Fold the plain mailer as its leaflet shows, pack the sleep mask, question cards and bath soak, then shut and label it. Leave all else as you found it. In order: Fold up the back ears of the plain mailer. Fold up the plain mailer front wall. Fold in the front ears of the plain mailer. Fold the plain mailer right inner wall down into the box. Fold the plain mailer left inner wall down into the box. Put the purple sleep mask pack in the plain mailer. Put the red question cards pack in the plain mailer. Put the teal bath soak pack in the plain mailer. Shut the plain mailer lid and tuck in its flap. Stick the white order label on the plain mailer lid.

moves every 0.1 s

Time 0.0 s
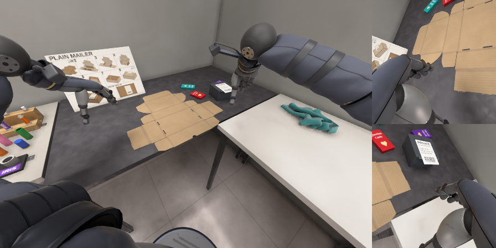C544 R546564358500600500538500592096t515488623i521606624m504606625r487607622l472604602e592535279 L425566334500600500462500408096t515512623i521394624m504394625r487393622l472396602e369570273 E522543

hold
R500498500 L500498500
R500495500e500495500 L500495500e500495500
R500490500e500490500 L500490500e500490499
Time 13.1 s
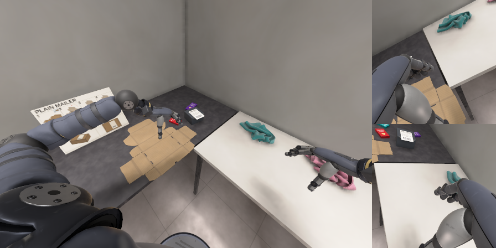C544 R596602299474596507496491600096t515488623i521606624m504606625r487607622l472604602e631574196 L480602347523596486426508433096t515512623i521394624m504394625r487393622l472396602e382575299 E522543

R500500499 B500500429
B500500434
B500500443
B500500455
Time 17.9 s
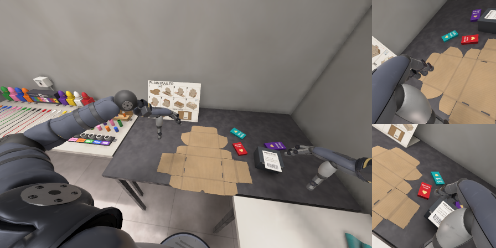C544 R596602300474596507495491600096t515488623i521606624m504606625r487607622l472604602e632574200 L480602347524596487427509432096t515512623i521394624m504394625r487393622l472396602e380574296 E522543

B500500556
B500500550
R501500499 B500500544
L501499499 B500500537
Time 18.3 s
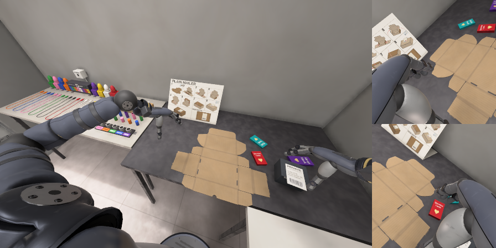C544 R596602300474596507495491600096t515488623i521606624m504606625r487607622l472604602e631574196 L480602347524596487427509432096t515512623i521394624m504394625r487393622l472396602e382574299 E522543

B500500529
L501500500 B500500522
R501500499 L501500500 B500500515
R501500499500501500500 L502500500500501500500 B500500508
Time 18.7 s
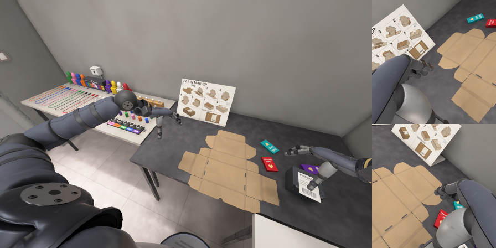C544 R596602300474596507495491600096t515488623i521606624m504606625r487607622l472604602e631574196 L480602347524596487427509432096t515512623i521394624m504394625r487393622l472396602e382574299 E522543

hold
hold
hold
E490502
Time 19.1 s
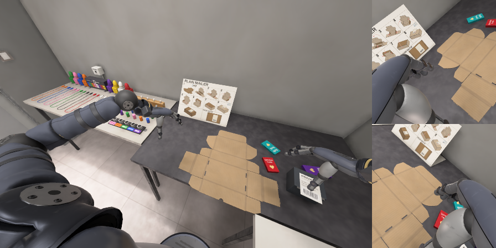C544 R596602299474596507496491600096t515488623i521606624m504606625r487607622l472604602e631574196 L480602347524596487426509433096t515512623i521394624m504394625r487393622l472396602e382574299 E522543

E465508
E436515
E419519
E423518
